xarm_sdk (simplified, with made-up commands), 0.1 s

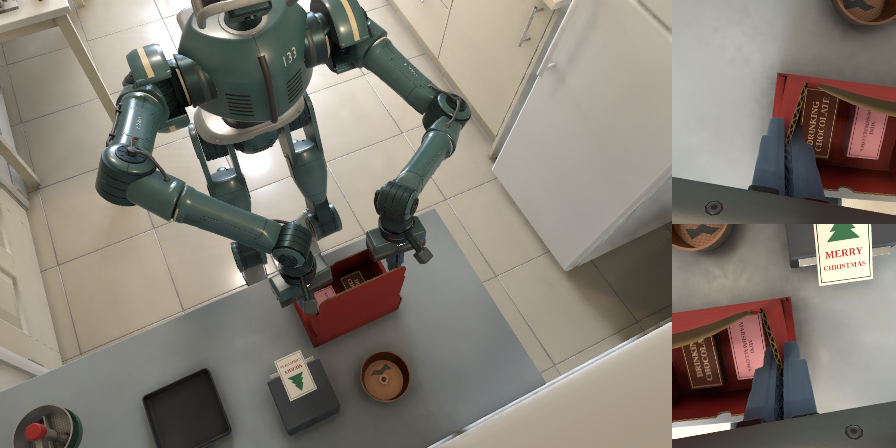R 563 -101 174, 21 1 -98, 9 -100 1, 3. L 562 102 174, 22 -2 -98, -10 -100 0, 2. Base. Camera 906 -219 1217, -41 21 -88, 43 90 2
right.set_servo_cartesian([563.4, -101.0, 173.8, 179.6, -12.2, 5.1])
right.set_gripper_position(20)
left.set_servo_cartesian([562.2, 101.5, 173.7, -179.9, -12.5, -5.6])
left.set_gripper_position(19)
base.move(0.0, 0.0, 0.0)

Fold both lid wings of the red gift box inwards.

right.set_servo_cartesian([559.9, -95.9, 172.7, 179.7, -14.0, -2.6])
right.set_gripper_position(37)
left.set_servo_cartesian([559.5, 95.7, 172.6, -180.0, -14.2, 2.2])
left.set_gripper_position(32)
base.move(-0.2, -0.2, 0.0)
